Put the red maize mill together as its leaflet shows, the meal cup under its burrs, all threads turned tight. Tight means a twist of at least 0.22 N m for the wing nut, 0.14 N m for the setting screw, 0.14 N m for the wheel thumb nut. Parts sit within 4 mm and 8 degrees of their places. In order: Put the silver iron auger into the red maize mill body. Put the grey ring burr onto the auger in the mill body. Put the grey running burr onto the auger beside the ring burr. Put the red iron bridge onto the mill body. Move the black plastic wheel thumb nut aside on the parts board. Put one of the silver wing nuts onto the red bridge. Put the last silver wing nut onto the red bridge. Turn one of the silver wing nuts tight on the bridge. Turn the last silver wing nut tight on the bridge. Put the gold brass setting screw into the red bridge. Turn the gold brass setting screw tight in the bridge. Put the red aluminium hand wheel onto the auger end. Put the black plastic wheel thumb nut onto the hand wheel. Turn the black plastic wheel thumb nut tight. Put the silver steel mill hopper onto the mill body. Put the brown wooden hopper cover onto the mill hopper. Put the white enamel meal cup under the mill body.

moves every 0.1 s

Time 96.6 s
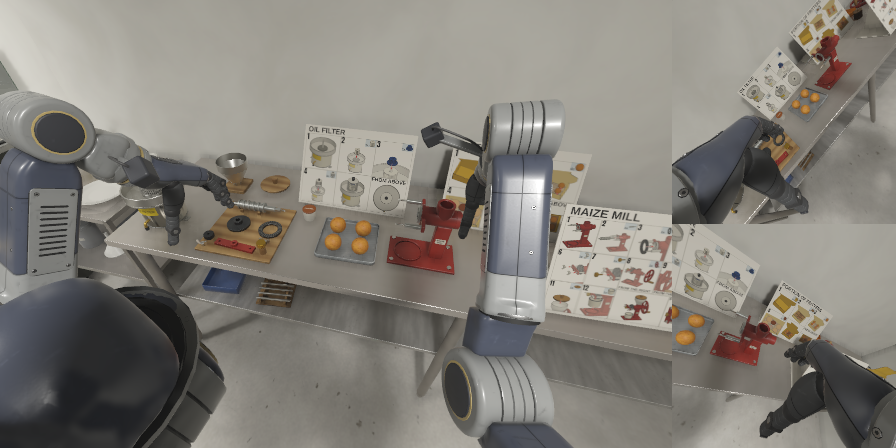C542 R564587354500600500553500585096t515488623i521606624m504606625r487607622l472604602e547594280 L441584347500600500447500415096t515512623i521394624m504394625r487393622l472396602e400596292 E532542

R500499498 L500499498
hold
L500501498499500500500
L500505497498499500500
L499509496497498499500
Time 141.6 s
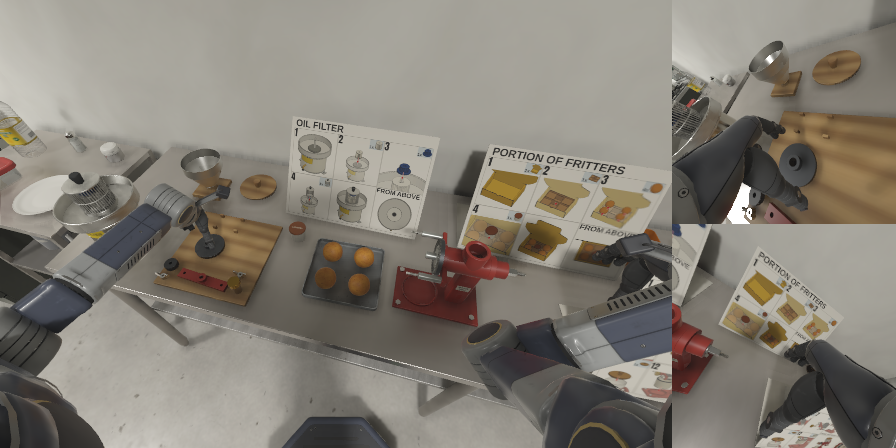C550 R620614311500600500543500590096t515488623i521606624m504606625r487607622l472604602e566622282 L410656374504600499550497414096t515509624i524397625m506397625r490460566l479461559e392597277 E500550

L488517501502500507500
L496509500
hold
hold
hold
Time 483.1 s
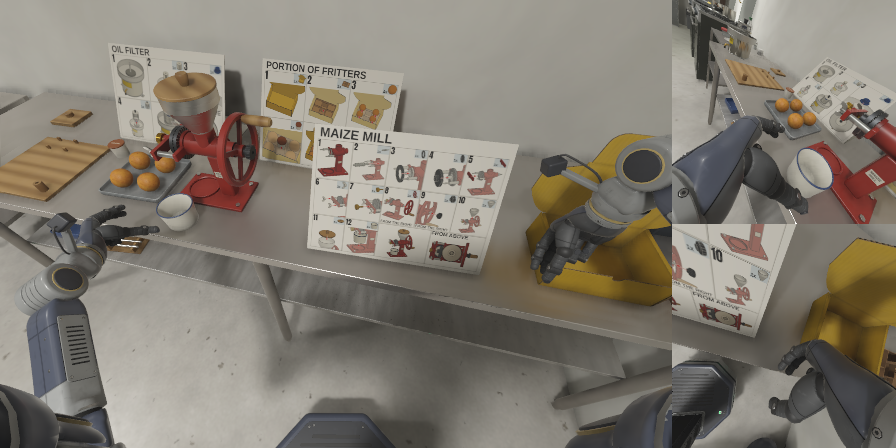C550 R597615319471582450542558570042t515518624i524575625m506576625r490540566l479539559e626574253 L384628362543547577588500452096t515512623i524394624m506394626r490460566l478461560e420630243 E500550

L514515524
L514515524
L513514523
L512513522
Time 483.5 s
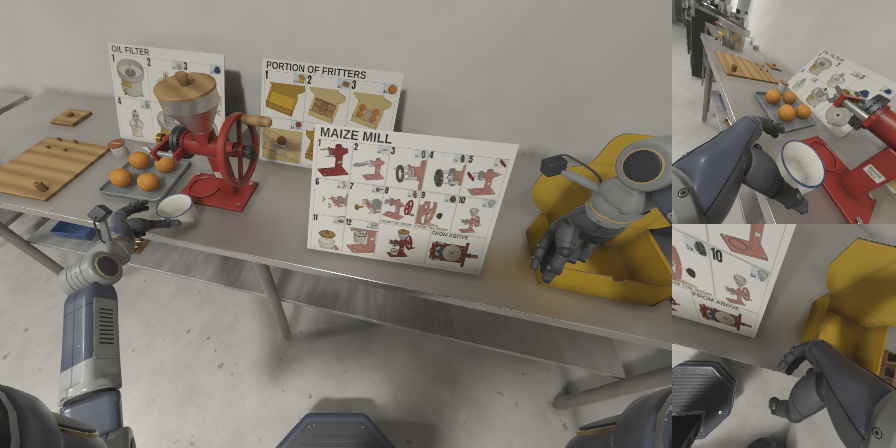C550 R597615319471582450542558570042t515518624i524575625m506576625r490540566l479539559e626574252 L391635372543547577587500451096t515512623i524394624m506394626r490460566l478461560e419629248 E500550

L510511519
L508509514e496497510
L504505507e496498505
L501501501
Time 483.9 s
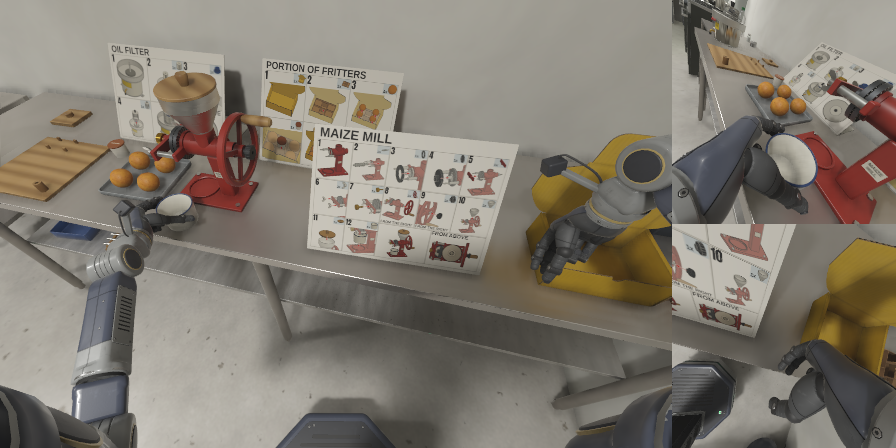C550 R597615319471582450542558570042t515518624i524575625m506576625r490540566l479539559e626574252 L394639379543547577587500452096t515512623i524394624m506394626r490460566l478461560e417628252 E500550

hold
Lt500496501i500507501m500504499
Lt500488501i500515501m500512499
Li500514501m500511500
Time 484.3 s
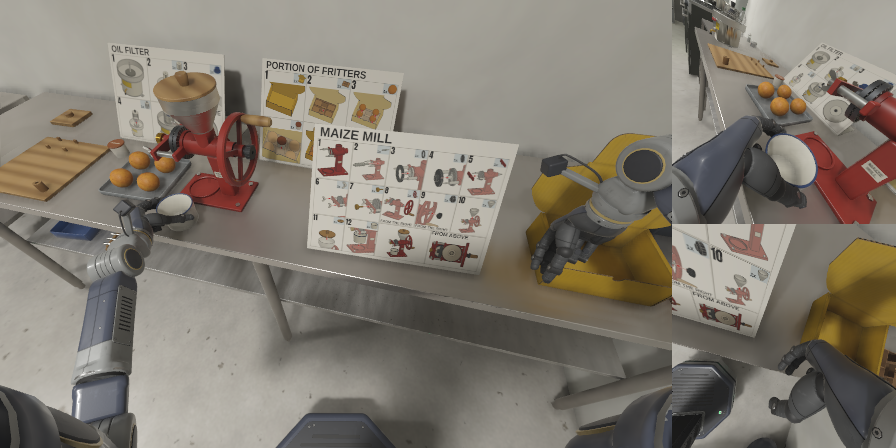C550 R597615319471582450542558570042t515518624i524575625m506576625r490540566l479539559e626574252 L394639379543547577588500452086t514505624i524405625m506403625r490460566l478461560e417628252 E500550

Lt500488500i500501500m500512500
L500499499t501486502i499504501m500504500r500500499l501500499
Lt501473502i499514502m500509500r500500497l501500497
Lt502460499i498523501m500516499
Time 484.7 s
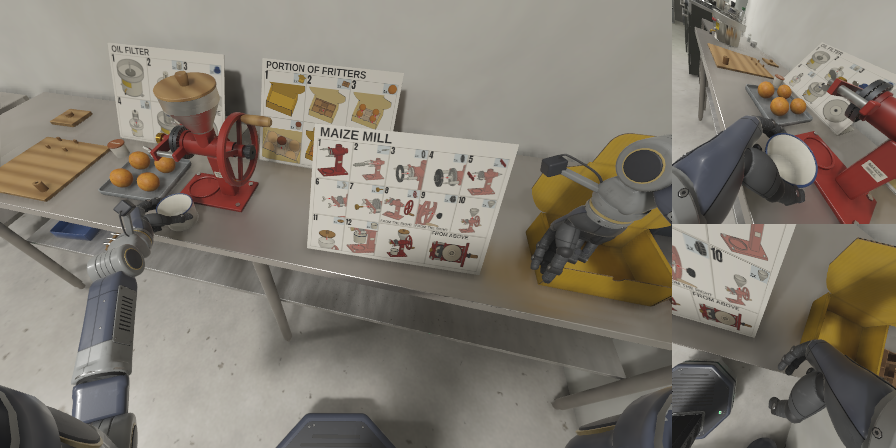C550 R597615319471582450542558570042t515518624i524575625m506576625r490540566l479539559e626574252 L394639379543547577588500452082t514501625i524404625m506406625r490460565l479461558e417628252 E500550

Lm500517499r500500497l501500497
Lt503460496i499525500m500519498r500500497
Ll500500498
Lr500500497l500500498
L500497499i498523500l500500498
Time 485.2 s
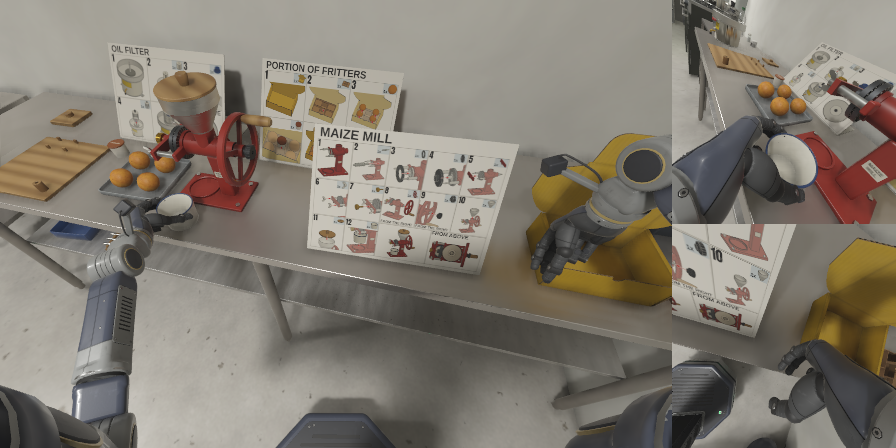C550 R597615319471582450542558570042t515518624i524575625m506576625r490540566l479539559e626574252 L394639379543547577588500452080t514501625i524405626m506407625r490460560l479461554e417628252 E500550

L500486499r500499497l500499498
L500475502
L504472514500498500500
L507478526500496500500r500499499l500499498
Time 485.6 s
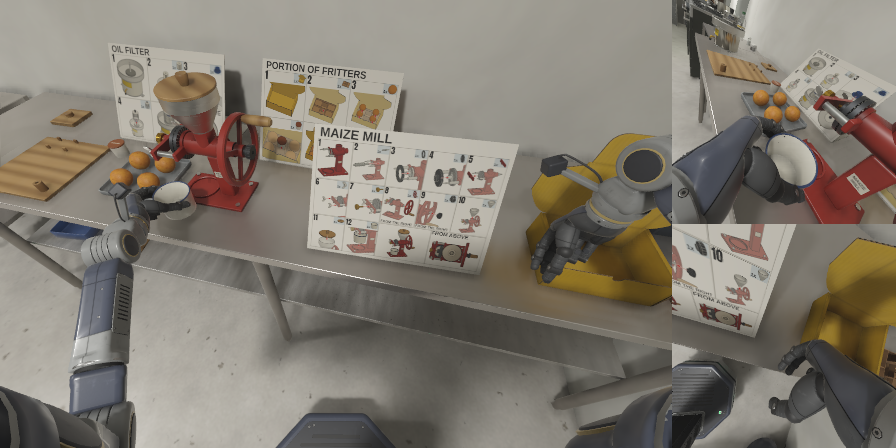C550 R597615319471582450542558570042t515518624i524575625m506576625r490540566l479539559e626574253 L396629384541547578588500453080t514501625i524405626m506407625r490459557l478460552e416627256 E500550

L507495530500495500500
L506510527501496500500
L505511523501497500500r499499499l500499500
L504504519
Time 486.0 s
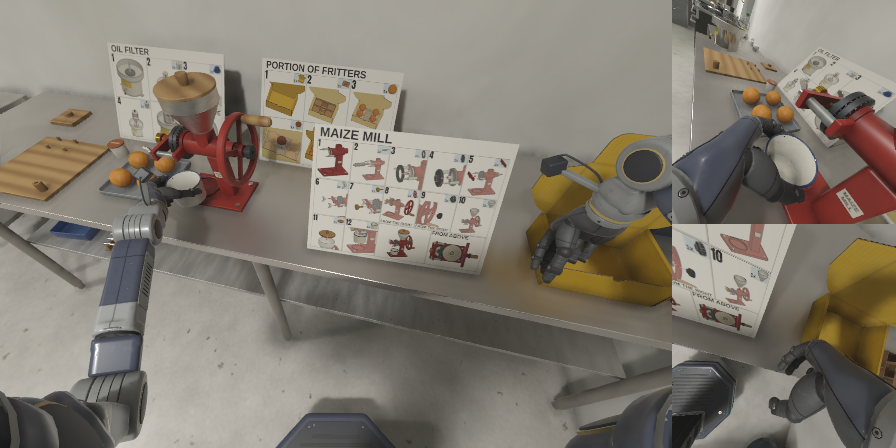C550 R597615318471582450542558570042t515518624i524575625m506576625r490540566l479539559e626574252 L398632395537547580591500458080t514501625i524405626m506407625r490458556l478458551e417624266 E500550

R500499498 L502499510
L500499502500500500500
hold
hold
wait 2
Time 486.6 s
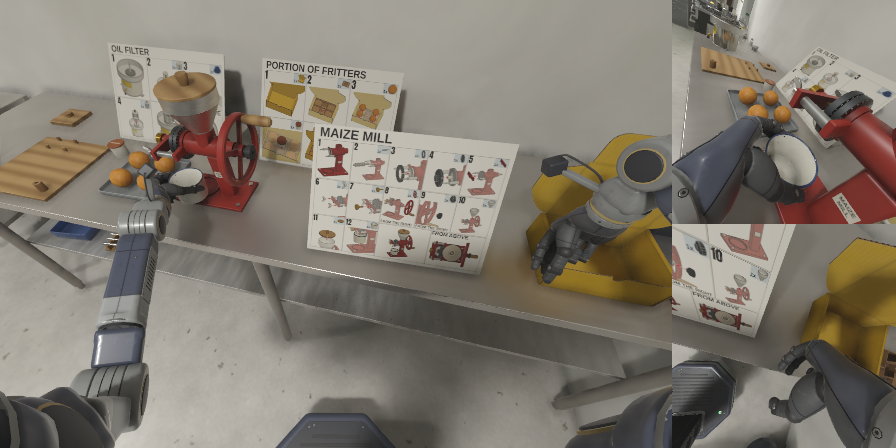C550 R597615318471582450542558570042t515518624i524575625m506576625r490540566l479539559e626574252 L398632397537547580591500458080t514501625i524405626m506407625r489457556l478458551e417623269 E500550

L503500511e496493511
L505501524
L506502527
L505504523
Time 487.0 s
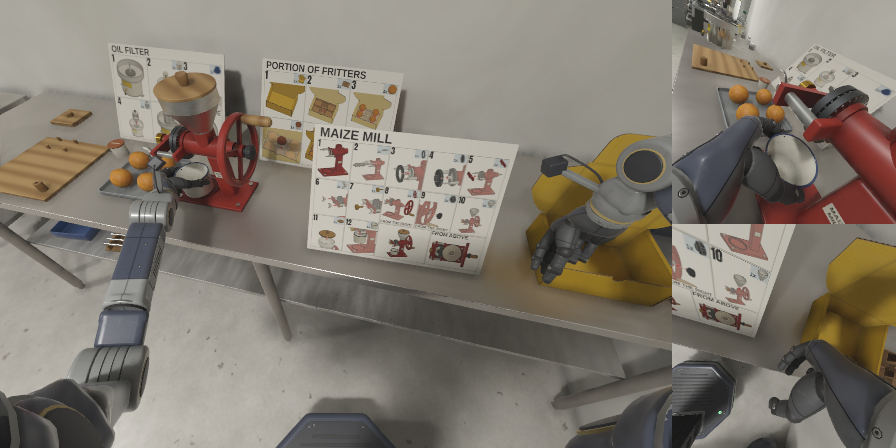C550 R597615318471582450542558570042t515518624i524575625m506576625r490540566l479539559e626574252 L400633404537547580591500458080t514501625i524405626m506407625r489457556l478458551e416619276 E500550

L503508513
L501510503
L500507498
hold
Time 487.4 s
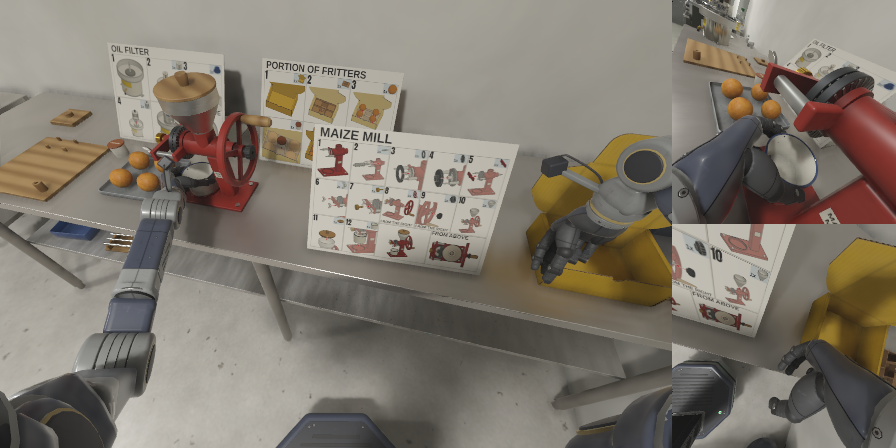C550 R597615318471582450542558570042t515518624i524575625m506576625r490540566l479539559e626574252 L401636409537547580591500458080t515501625i524405626m506407625r489457556l478458551e417618279 E500550

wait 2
Lt501479501i499512501m500509500
Lt499500500i500501500m500500501
Lt500501500i500499500m500499500
Lt500502500i500497500m500497500
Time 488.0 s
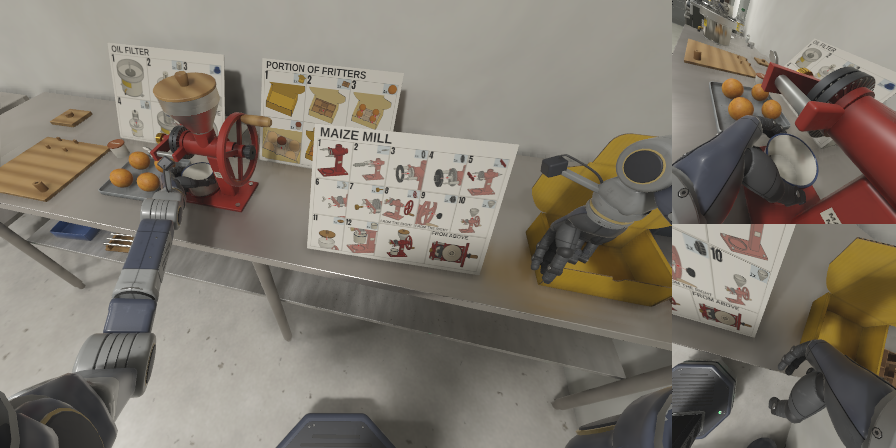C550 R597615318471582450542558570042t515518624i524575625m506576625r490540566l479539559e626574252 L401637409537547580591500458085t515504624i524403625m506405626r489457556l478458551e417618279 E500550

Lt500503500i500496500m500496499
Lt500506499i500494500m500491500r500501502l500501501
Lt500504500m500493500r500501504l501502505
Ll500501503
